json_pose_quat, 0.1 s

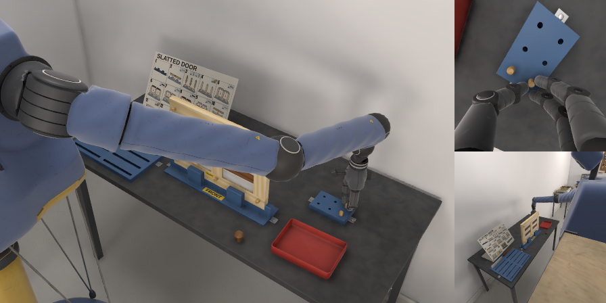R 834 -701 28, -1 -1 -100, 86 51 -1, 5, tips 0 -14 176, 15 17 178, -15 9 178. Base. Camera -453 -1115 1331, 62 46 -64, 60 -80 0
{"arm": {"position": [0.834, -0.701, 0.028], "rotation": [0.002, -0.497, -0.868, 0.007], "gripper": 0.005, "thumb": [0.000, -0.014, 0.176], "index": [0.015, 0.017, 0.178], "middle": [-0.015, 0.009, 0.178]}, "base": [0.000, 0.000, 0.000]}

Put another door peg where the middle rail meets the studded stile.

{"arm": {"position": [0.834, -0.701, 0.024], "rotation": [0.000, -0.496, -0.868, 0.005], "gripper": 0.000, "thumb": [0.000, -0.008, 0.175], "index": [0.015, 0.013, 0.177], "middle": [-0.015, 0.007, 0.177]}}
